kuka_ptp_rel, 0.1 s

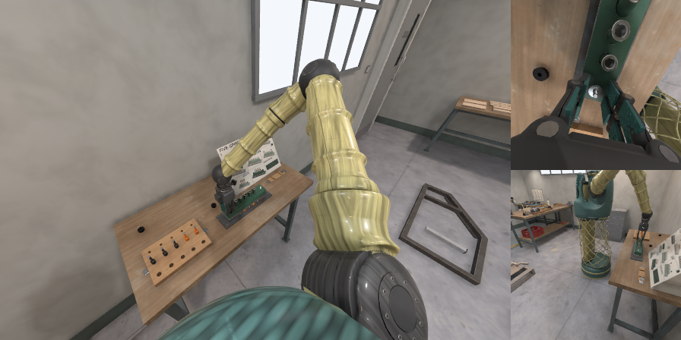R joints 124 44 23 119 -85 -43 -33, 609 -307 902, 0 0 -100, -100 -3 0, 32. Torso joints 750. Base. Camera 113 -57 1608, 57 -51 -64, -66 -75 0

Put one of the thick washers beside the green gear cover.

PTP_REL {A1 0.13, A2 -0.01, A3 0.02, A4 0.05, A5 0.12, A6 -0.08, A7 -0.04}
GRIP(31.8)
